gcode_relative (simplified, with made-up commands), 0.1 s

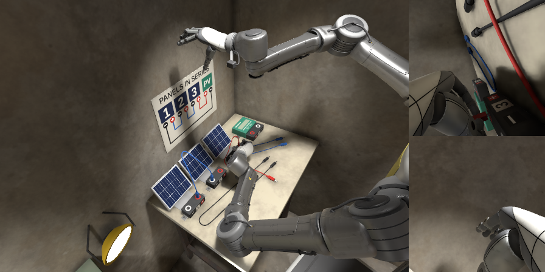R 786 163 595, 73 17 -66, 61 28 74, 104, tips 9 -10 133, 25 112 135, 7 113 135, -11 113 131. L 728 -10 55, 88 -28 -38, 30 95 -1, 0, tips 18 -40 122, 19 -62 123, 7 -48 68, -11 -47 60. Base. Camera 124 628 915, 61 -43 -66, -64 -76 -10

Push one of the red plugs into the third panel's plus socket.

T2 G91 G1 X-0.2 Y-0.1 Z-2.6 A0.0 B0.0 C0.0 S0.2
T2 M100 (index) -0.1 0.4 -1.0
